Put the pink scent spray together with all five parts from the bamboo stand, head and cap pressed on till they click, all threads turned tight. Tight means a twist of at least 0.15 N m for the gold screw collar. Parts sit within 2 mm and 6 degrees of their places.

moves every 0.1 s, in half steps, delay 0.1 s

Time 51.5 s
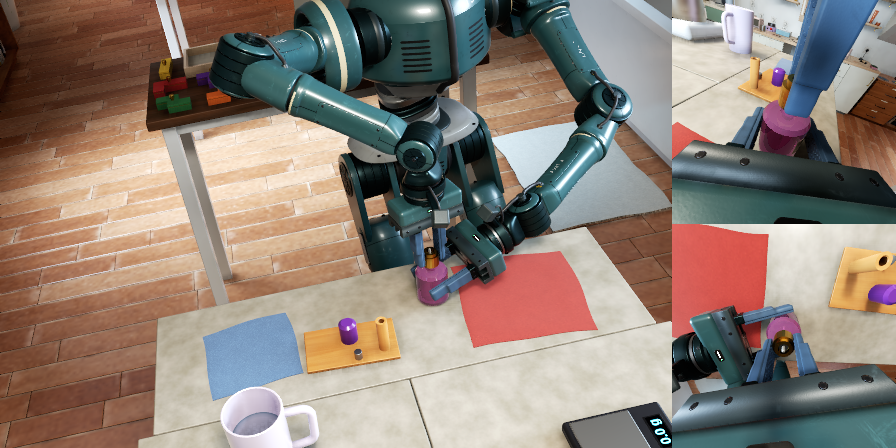C537 R509705492500600500406500467027e445621519 L506715489412526462460500592054e601689568

R498500500500608500500
R498500500502608500500e505488503
R498500500502608498500
R498500500502608498500
R500500500502606500500
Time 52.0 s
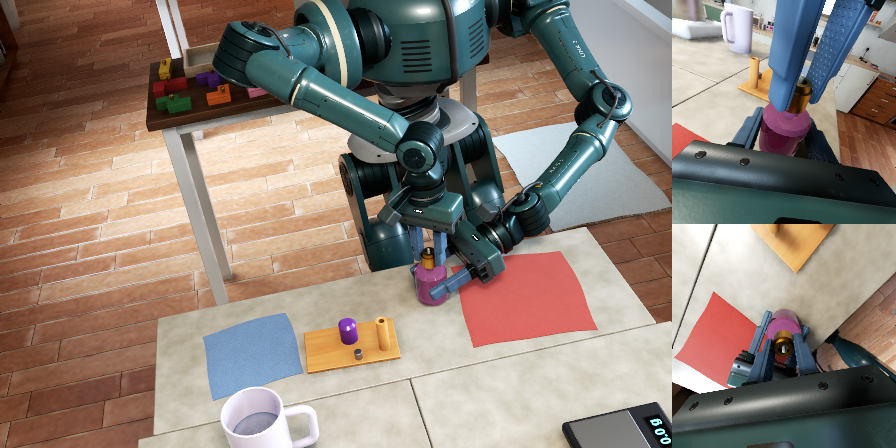C537 R509705492500600500419500559027e448617520 L506715489412527462460500592054e601689568

R500500500502608500500e509486504
R498500500500608500500e498500500
R498500502500608498500
R498500502500608498500e496504499
R498500502502606498500
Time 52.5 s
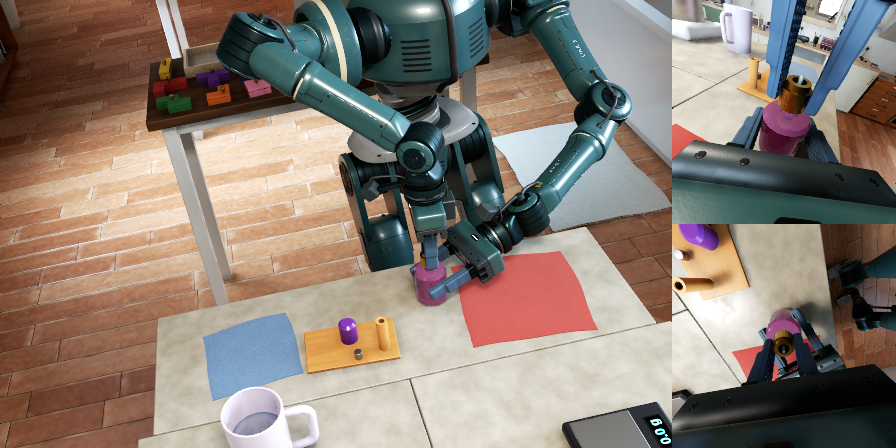C537 R509705492500600500503500600027e450614520 L506715489412527462460501592054e601689568

R498500502502608498500e496506499
R500500502502608500500e496506499
R500500502502608500500
R500500502502608498500e498500500
R500500502500608498500e498500500
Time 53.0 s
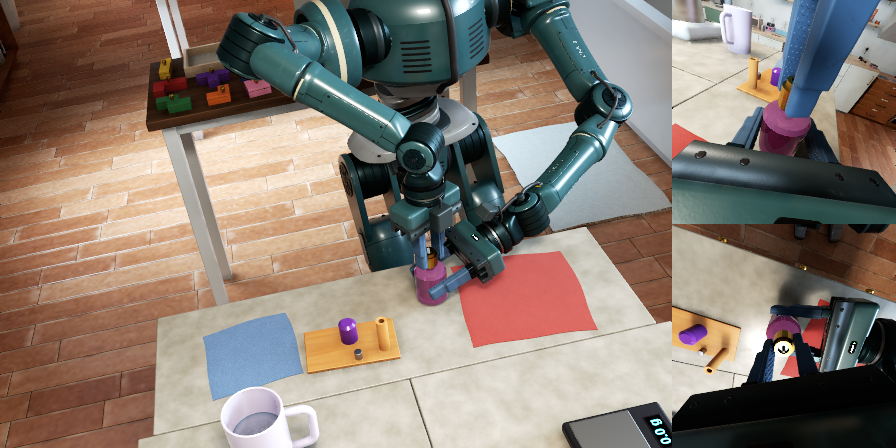C537 R509706492500600500584500555027e450614521 L506715489411526462461501592054e601689568

R499500504502608498500e496504499
R499500504502608498500e498502500
R500500502502608498500e498502500
R502500502500606498500e496504499
R502500502500608498500
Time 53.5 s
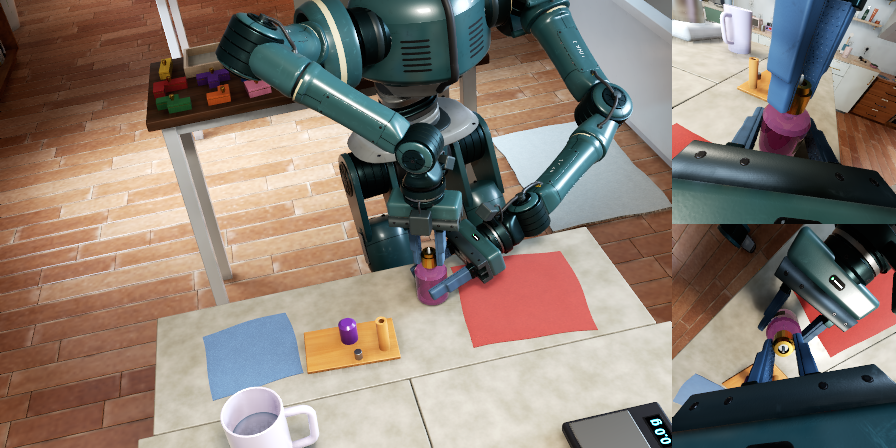C537 R509706492500600500592500461027e450614520 L506715489411526462460501592054e601689568

R502500502500608498500e496504499
R502500502500608498500
R502500502502608498500e503494503
R502500502500606498500
R502500500500600498500
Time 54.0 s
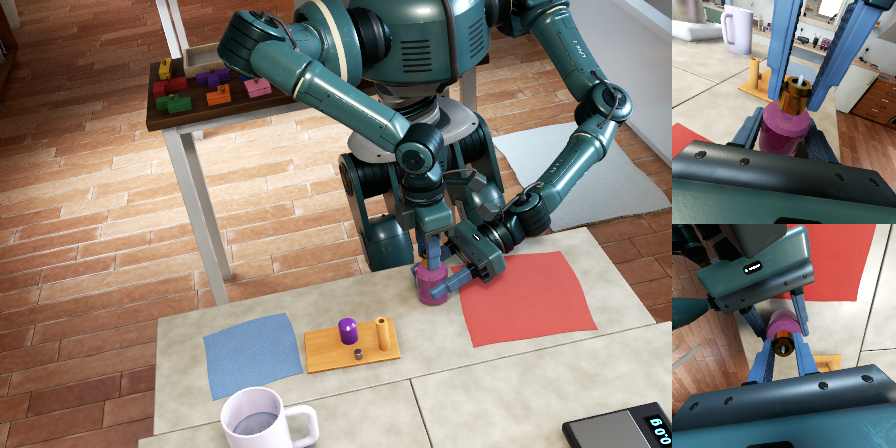C537 R509706492500600500520500402027e451613521 L506715489411526462460500592054e601689569

R502500500500564498500
R502500500500526500500
hold
hold
R500500500500498498510
